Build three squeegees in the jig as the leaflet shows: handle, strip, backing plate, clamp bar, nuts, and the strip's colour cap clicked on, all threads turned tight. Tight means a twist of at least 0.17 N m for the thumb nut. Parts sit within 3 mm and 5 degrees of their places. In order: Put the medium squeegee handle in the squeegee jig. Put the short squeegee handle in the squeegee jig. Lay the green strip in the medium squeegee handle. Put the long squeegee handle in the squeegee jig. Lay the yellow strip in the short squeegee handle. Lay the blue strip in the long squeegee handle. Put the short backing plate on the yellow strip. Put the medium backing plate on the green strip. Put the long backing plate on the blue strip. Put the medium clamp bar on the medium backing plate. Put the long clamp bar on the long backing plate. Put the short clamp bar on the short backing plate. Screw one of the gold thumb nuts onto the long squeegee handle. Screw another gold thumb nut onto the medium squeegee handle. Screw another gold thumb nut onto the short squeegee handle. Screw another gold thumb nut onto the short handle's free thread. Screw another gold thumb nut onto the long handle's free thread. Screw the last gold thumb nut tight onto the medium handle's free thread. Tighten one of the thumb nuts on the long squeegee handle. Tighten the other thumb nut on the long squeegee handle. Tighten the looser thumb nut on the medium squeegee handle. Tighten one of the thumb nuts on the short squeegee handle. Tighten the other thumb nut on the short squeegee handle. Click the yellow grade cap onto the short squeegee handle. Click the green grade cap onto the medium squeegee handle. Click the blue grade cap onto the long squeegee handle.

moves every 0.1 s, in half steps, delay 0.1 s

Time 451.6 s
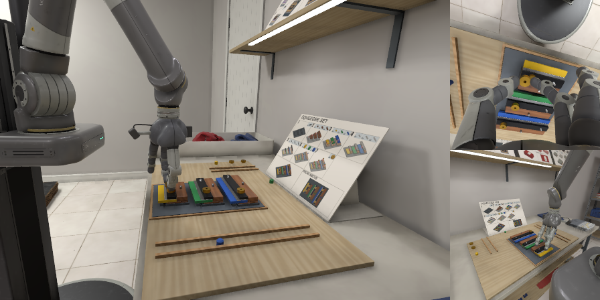C513 R461560413498600501446498584021t500477676i530605671m500521678r470609669e402413414

R490500554502414499500
R489500553501416502500
R491500549501424502500
R492500543502432499500
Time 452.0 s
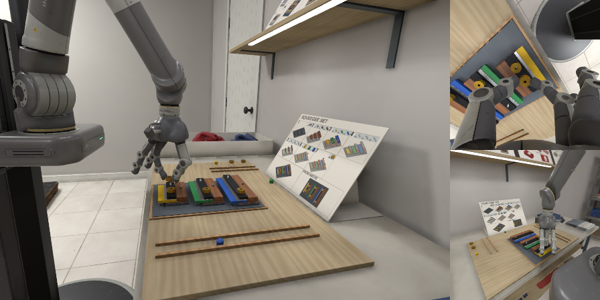C513 R459560425497600500406498533021t500477676i530605671m500521678r470609669e402412416

R493508532502452499500e510504490
R497520517500476500500e524510478
R499518506501490502500e519510482
Re507504493
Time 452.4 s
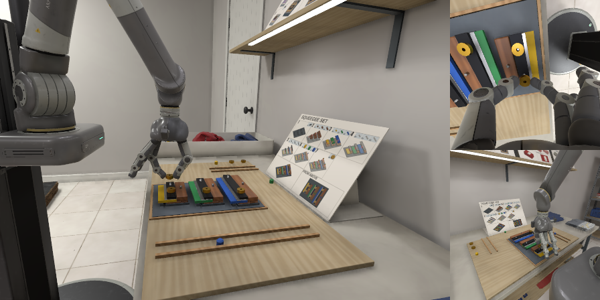C513 R457562432498600499400498496021t500477676i530605671m500521678r470609669e404413414

hold
hold
hold
R500500500
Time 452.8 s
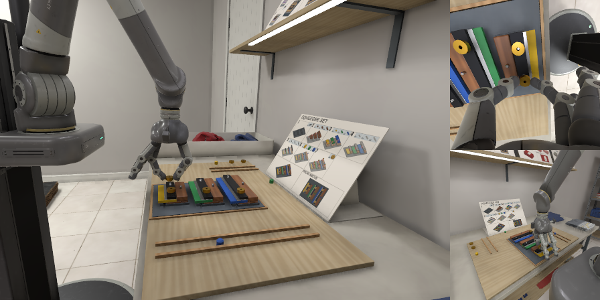C513 R457563432497600500400497495021t500477676i530605671m500521678r470609669e405414413

hold
hold
hold
R502504499499498498500
R504506499e507504490
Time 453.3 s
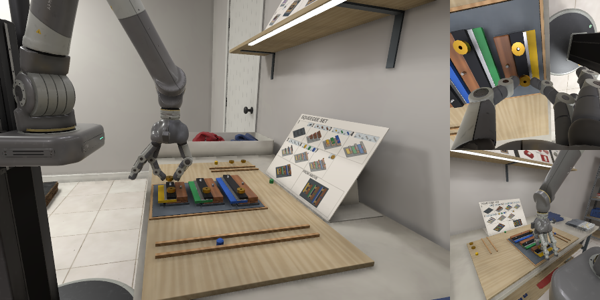C513 R457563432497600500400497495021t500477676i530605671m500521678r470609669e405414413

R503508500t500504498i500501499m500495498e509506486
R500508500i500502499m500495499e509506489
R498506501r500500499
R500504500i500503499m500495499
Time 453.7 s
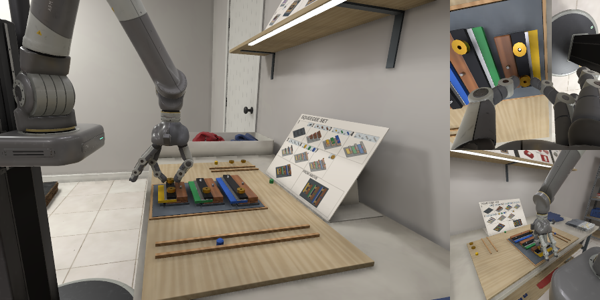C513 R458565432498600499400498494021t500477676i530607670m500521678r470609669e407415411

Rt500503499i500502499
R500502500
Ri500501499
hold
R500500500500508500500
R499500498501548502500
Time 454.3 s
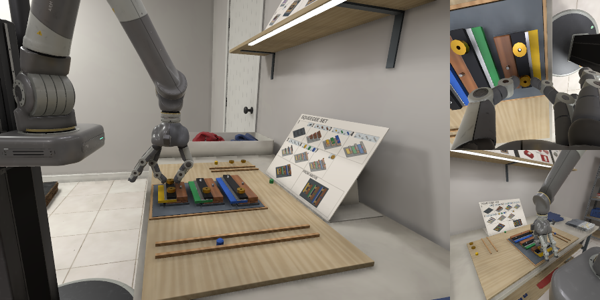C513 R458566432498600499400498494021t500477676i530610669m500521679r470609668e408415410

R499500498501590502500
R502500499501608502500
R500500500501612502500
R499500498501612502500
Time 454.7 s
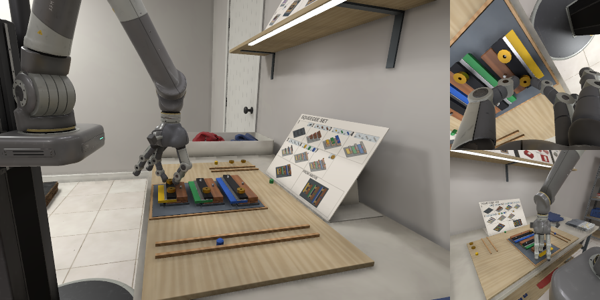C513 R458566432497600502413497550021t500477676i530610668m500521679r470609668e407415413

R499500498501610502500
R499500498501608502500
R500500500500606500500
R498500501500604500500
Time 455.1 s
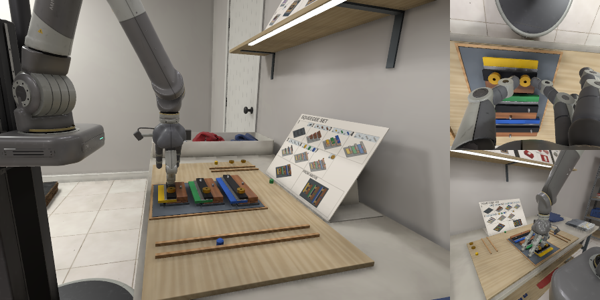C513 R457566432499600504481495598021t500477676i530610668m500522679r470609668e406414417

R498500501500602500500
R500500500500598500500
R498500501500594500500
R498500501500592500500
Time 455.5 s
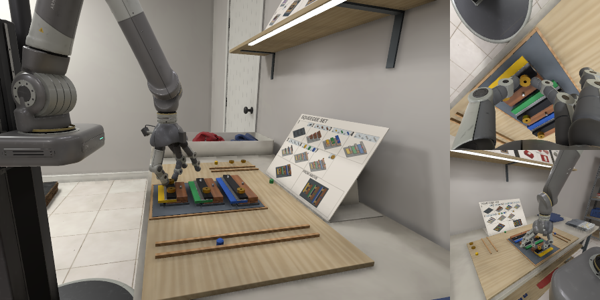C513 R457566432502600504556496582021t500477676i530610668m500521679r470609668e404413422

R500502503500592500500
R501500502500592500500
R501500502500592500500
R500500500500592500500
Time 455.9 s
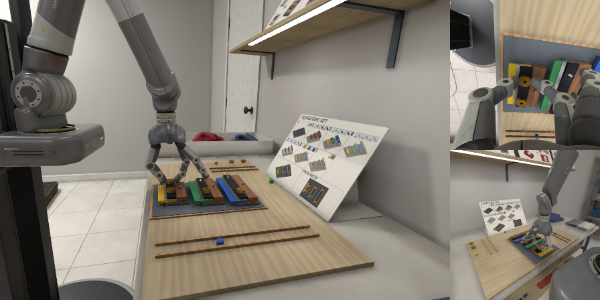C513 R457566432504600501597496525021t500477676i530610668m500521679r470609668e403412426

R500500500500592500500
R501500502500592500500
R501500502499594498500
R501500502499596498500
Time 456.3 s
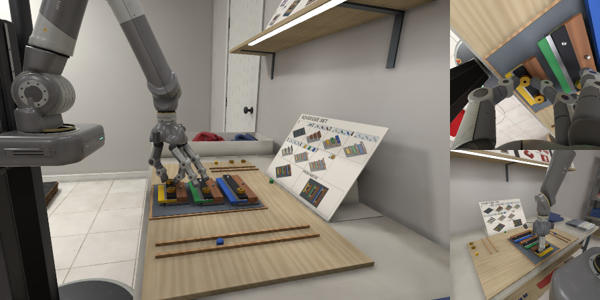C513 R458566432504600498589496455020t500477675i530610668m500520679r470609668e403412431

R501502502500600500500
R500502500500604500500
R500500500500606500500
R503500500500606500500
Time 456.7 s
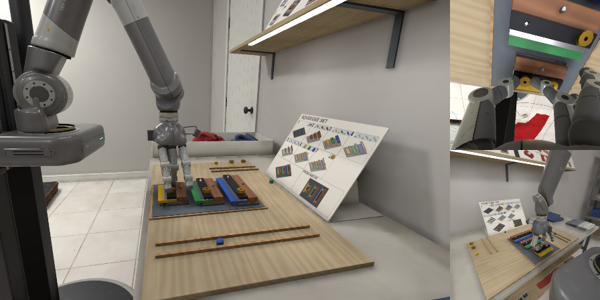C513 R458566433502600496532495405019t500478675i530610668m500520679r470609668e404413436

R502502499500608500500
R502502499500610500500
R500500500500612500500
R500500500500612500500
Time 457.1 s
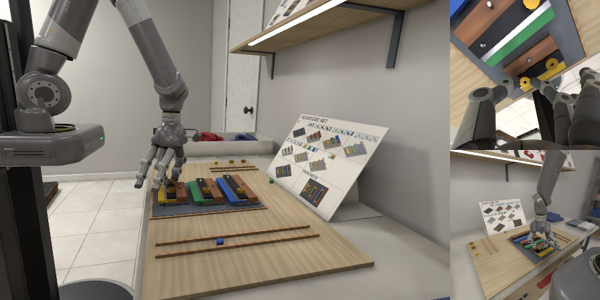C513 R458566432498600496451495413019t500478675i530610668m500521679r470609668e405414441

R502500499500610500500
R502500499500610500500
R499502498500610500500
R500500500500592500500
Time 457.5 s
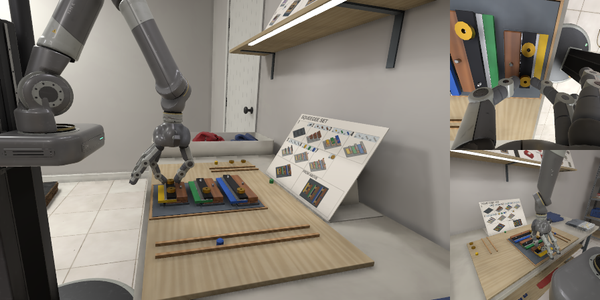C513 R458566432495600499402495481020t500478675i530610668m500521679r470609668e406416447

R500500500500572500500t500501500m500494498r500501500
R500500500500562500500
R499502498500558500500e500512537
R499502498500554500500e500524569
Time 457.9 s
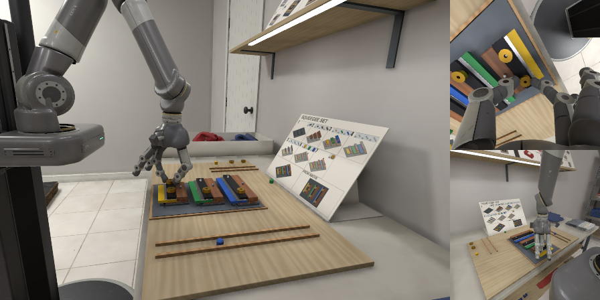C513 R458566432496600502409495542020t500478676i530610668m500521679r470610668e406417452

R500500500498550501500e499538590
R500500500498550501500e500550602
R500502500500550500500e500564609
R500500500500532497500e498552578
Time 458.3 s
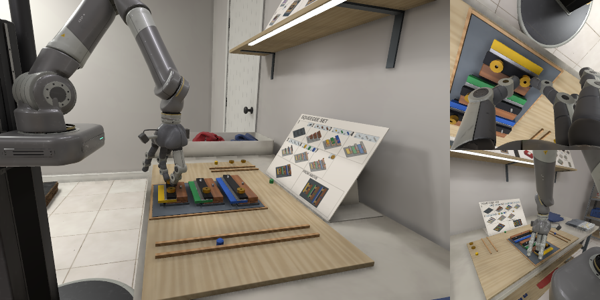C513 R457566432496600503434495575020t500477676i530610668m500520678r470610668e406425470

R502500499499512498500
R502500499500502500500
hold
R499502498500500500500m500495498
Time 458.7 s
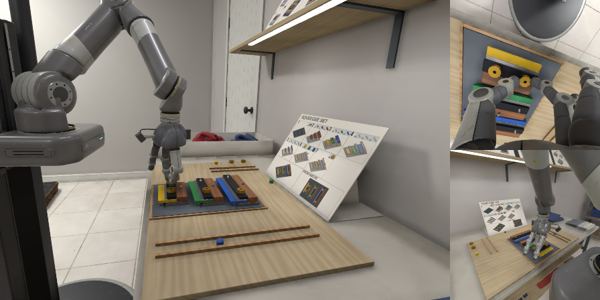C513 R458566432498600504447496584020t500477676i530610668m500520678r470610668e405432481

Rt500501499m500498499
Rt500499500m500501500
R500500500t500498500m500502500
Rt500496500m500503500
Rt500495500m500504500
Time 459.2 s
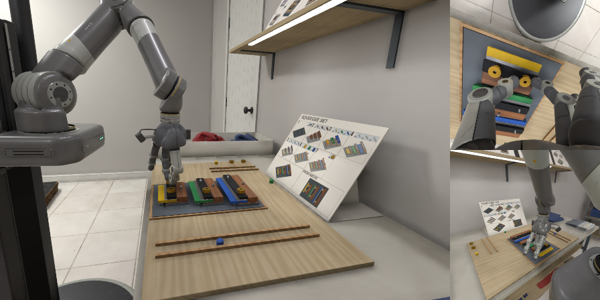C513 R458566432498600504447496584023t500476676i530610668m500522678r470610668e405432481

Ri500503498m500504500r500503498
Rt500498500i500508494r500508494
Ri500511492m500501500r500511492
Ri500510492r500510492
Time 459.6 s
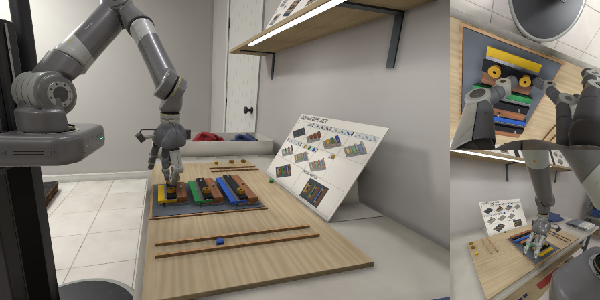C513 R458566432498600504447496584031t500472676i530615665m500526678r470615665e405432481

Ri500507494r500507495
hold
Ri500503498r500502498
R500500500500498500500
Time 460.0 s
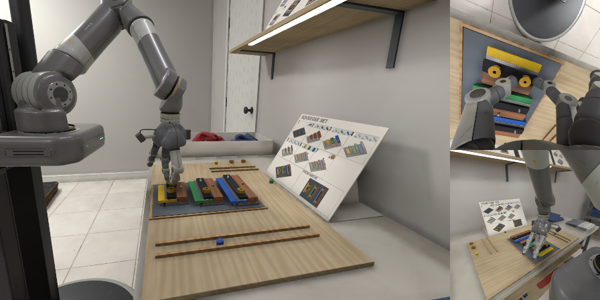C513 R458566432498600504447496584031t500472676i530623658m500526678r470624658e405432481

R500500500501466502500r500502498
R500500500501420502500r500504496
R502500499500396500500
R501498502500390500500
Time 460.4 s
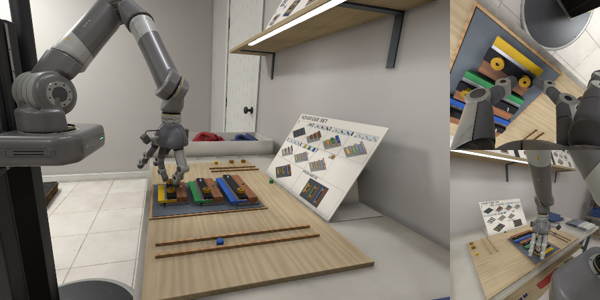C513 R458566432496600503418495556031t500472676i530625657m500526678r470622659e406429476

R500498503500388500500
R500500500500388500500
R500500500500390500500
R501500502500390500500
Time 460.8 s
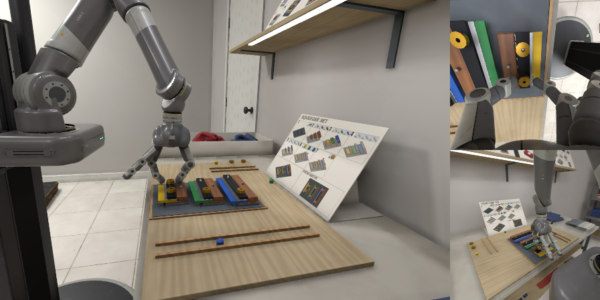C513 R458566432495600498404495473031t500472676i530625657m500526678r470622659e405422464

R498500501500390500500
R497500500500390500500
R499500498500390500500
R500500500500390500500
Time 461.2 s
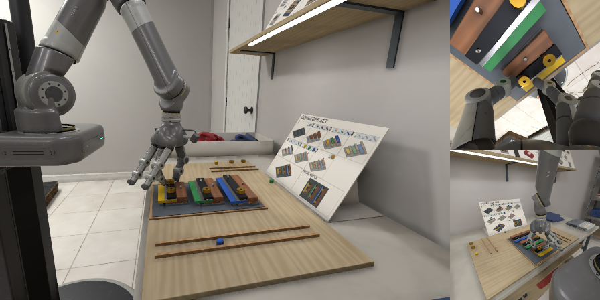C513 R458566432498600495458495409031t500472676i530625657m500526678r470622659e404417454

R500500500500392500500
R500498500500390500500
R500498500500392500500
R500500500500394500500
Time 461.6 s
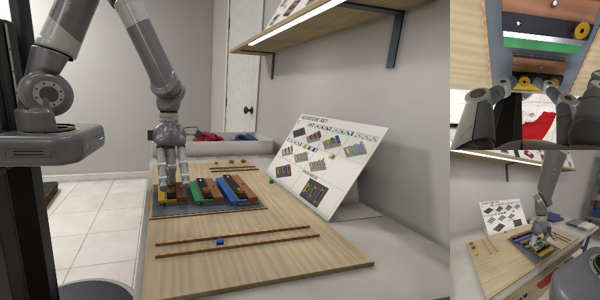C513 R458566432502600495541495409031t500472676i530625657m500526678r470622659e403414445

R499500498500396500500
R499500498500402500500
R499500498500406500500
R500500500500406500500
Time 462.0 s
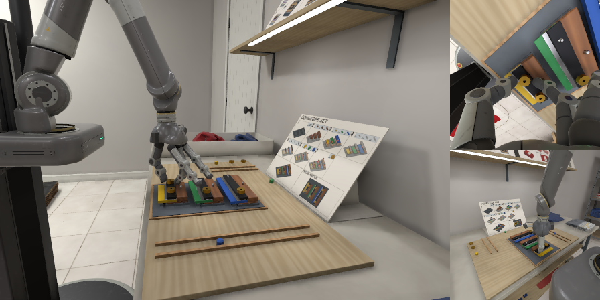C513 R458566432505600498594494465031t500472676i530625657m500526678r470622659e403413437

R500500500500408500500
R500500500500408500500
R500500500500408500500
R502500499500408500500
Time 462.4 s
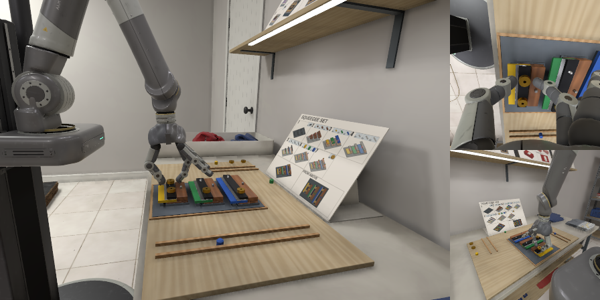C513 R458566432505600502593494536031t500472676i530625657m500526678r470622659e403412431

R502500499500408500500
R500500500500406500500
R499500498500406500500
R499500498500406500500
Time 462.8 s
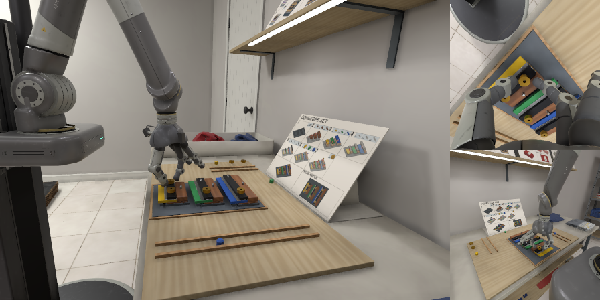C513 R458566432503600505546494589031t500472676i530625657m500526678r470622659e404413427

R500500500498402501500
R501500502498396501500
R503500500500392500500
R500500500501390502500
